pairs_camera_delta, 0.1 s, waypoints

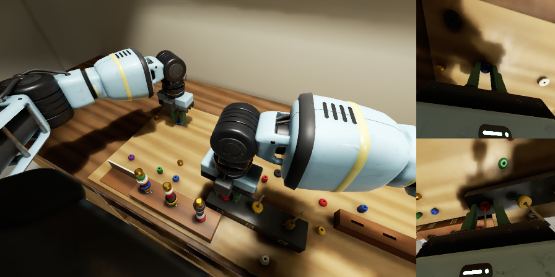R 45 132 428, 0 68 73, 89 34 -31, 35. L -107 -65 663, 0 67 74, 89 33 -31, 23. Base. Camera 1267, 0 -68 -74

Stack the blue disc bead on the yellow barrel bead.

R: position x=+0 y=-17 z=-18 rotation rx=-0.3 ry=-0.3 rz=-0.6 grip=+1 | L: position x=+0 y=-2 z=-3 rotation rx=+0.1 ry=-0.1 rz=+0.1 grip=-7 | base forward=+0 left=+0 turn_left=+0.0
